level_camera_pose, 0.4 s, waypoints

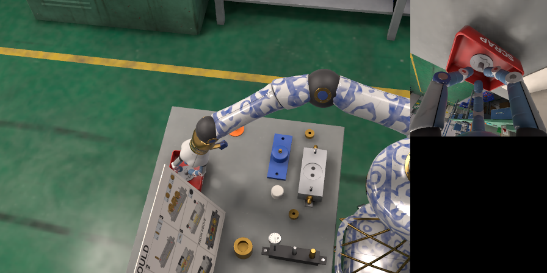R -189 1507 815, -36 93 6, -15 1 -99, 23, tips 0 -20 147, 17 10 146, -16 9 146. Base. Camera 1558, -7 85 52, 100 9 0
R453877454464593506485501401023t500500500i500500500m500500500 B500500500

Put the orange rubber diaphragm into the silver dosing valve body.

R456859458464593507465493407026t500499500i502501500m498501500
